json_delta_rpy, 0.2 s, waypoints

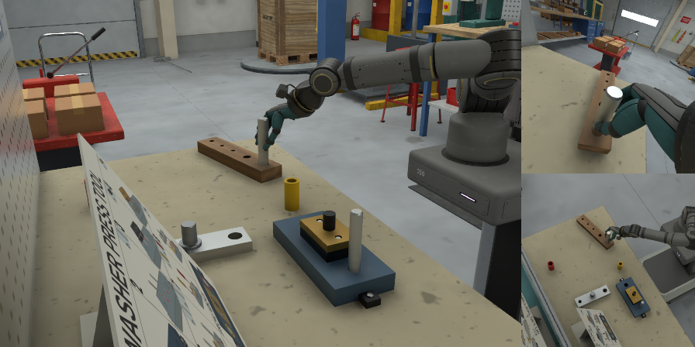R 545 -136 80, 49 -1 -87, -1 -100 0, 17, tips 12 23 104, 20 52 105, 5 53 105. Base. Camera 928 846 442, -33 -86 -38, -93 37 -3

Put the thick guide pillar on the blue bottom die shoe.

{"arm": {"position": {"x": 1.4, "y": 8.5, "z": 34.7}, "rotation": {"roll": 0.0, "pitch": 0.0, "yaw": 1.3}, "grip": 0.03, "thumb": {"thumb_x": 2.5, "thumb_y": 21.5, "thumb_z": -7.5}, "index": {"index_x": -2.1, "index_y": -10.5, "index_z": -3.5}, "middle": {"middle_x": 0.0, "middle_y": -11.5, "middle_z": -4.5}}}
